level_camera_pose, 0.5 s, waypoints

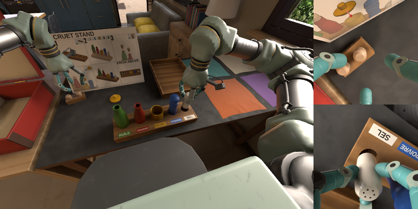R 140 361 339, 0 100 0, -96 0 -28, 27, tips 0 -18 146, 20 11 147, -20 12 147. L -410 371 438, 0 100 0, 96 0 28, 58, tips 0 37 147, 32 -18 146, -32 -18 147. Base. Head -16 50. Camera 475, 0 77 64, 100 0 0
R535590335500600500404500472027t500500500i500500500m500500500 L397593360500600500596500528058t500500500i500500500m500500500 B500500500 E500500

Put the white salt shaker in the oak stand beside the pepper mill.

R535593334500600500404500472012t500511495i482493492m519492491 Li501499500
